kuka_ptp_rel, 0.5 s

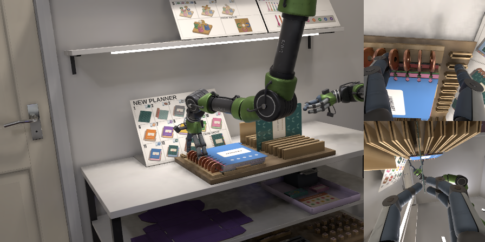R joints 29 8 76 -99 80 -12, 513 -203 946, -4 98 -21, -100 -4 2, 7, tips 0 -13 145, 12 12 146, -12 11 146. L joints 16 9 85 15 -57 156, 575 333 835, 0 0 -100, 100 -8 0, 126, tips 0 73 146, 12 -72 147, -12 -72 147. Torso joints 696. Base. Camera -796 1016 1295, 89 -41 -21, -43 -90 -8

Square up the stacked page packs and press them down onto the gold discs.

R: GRIP(6.9)
L: PTP_REL {A1 -0.91, A2 -0.33, A3 0.72, A4 -0.71, A5 -0.14, A6 1.17}
